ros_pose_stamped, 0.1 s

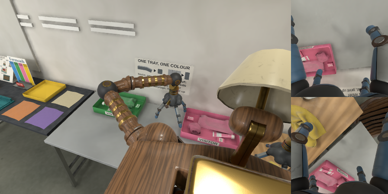R 411 -321 1044, 0 0 -100, -1 100 0, 195, tips 0 -110 179, 146 0 158, 0 110 179, -146 0 157. L 608 290 1090, 0 1 -100, -60 80 0, 195, tips 0 110 179, 146 0 157, 0 -110 179, -144 0 159. Base. Camera -303 141 1908, 75 28 -60, 35 -94 -1
right_pose: {position: {x: 0.4114, y: -0.3206, z: 1.0439}, orientation: {x: 0.003, y: -1.000, z: 0.000, w: 0.002}}
right_gripper: {position: 0.1954}
right_thumb: {thumb_x: 0.0000, thumb_y: -0.1103, thumb_z: 0.1790}
right_index: {index_x: 0.1457, index_y: -0.0002, index_z: 0.1579}
right_middle: {middle_x: 0.0003, middle_y: 0.1100, middle_z: 0.1789}
right_ring: {ring_x: -0.1461, ring_y: 0.0000, ring_z: 0.1575}
left_pose: {position: {x: 0.6079, y: 0.2899, z: 1.0900}, orientation: {x: -0.318, y: 0.948, z: 0.003, w: 0.003}}
left_gripper: {position: 0.1954}
left_thumb: {thumb_x: 0.0000, thumb_y: 0.1100, thumb_z: 0.1789}
left_index: {index_x: 0.1459, index_y: 0.0000, index_z: 0.1574}
left_middle: {middle_x: -0.0001, middle_y: -0.1095, middle_z: 0.1787}
left_ring: {ring_x: -0.1444, ring_y: 0.0002, ring_z: 0.1591}
base: {forward: 0.0000, left: 0.0000, turn_left: 0.000}

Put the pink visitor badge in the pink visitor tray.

right_pose: {position: {x: 0.4120, y: -0.3218, z: 1.0453}, orientation: {x: 0.003, y: -1.000, z: 0.000, w: 0.002}}
right_thumb: {thumb_x: 0.0000, thumb_y: -0.1102, thumb_z: 0.1790}
right_index: {index_x: 0.1461, index_y: -0.0002, index_z: 0.1577}
right_middle: {middle_x: 0.0003, middle_y: 0.1091, middle_z: 0.1794}
right_ring: {ring_x: -0.1464, ring_y: 0.0000, ring_z: 0.1577}
left_pose: {position: {x: 0.6010, y: 0.3046, z: 1.0933}, orientation: {x: -0.351, y: 0.936, z: 0.003, w: 0.002}}
left_gripper: {position: 0.1952}
left_thumb: {thumb_x: 0.0000, thumb_y: 0.1099, thumb_z: 0.1790}
left_index: {index_x: 0.1463, index_y: 0.0000, index_z: 0.1570}
left_middle: {middle_x: -0.0001, middle_y: -0.1094, middle_z: 0.1789}
left_ring: {ring_x: -0.1466, ring_y: 0.0002, ring_z: 0.1576}
base: {forward: 0.0000, left: -0.0001, turn_left: 0.000}
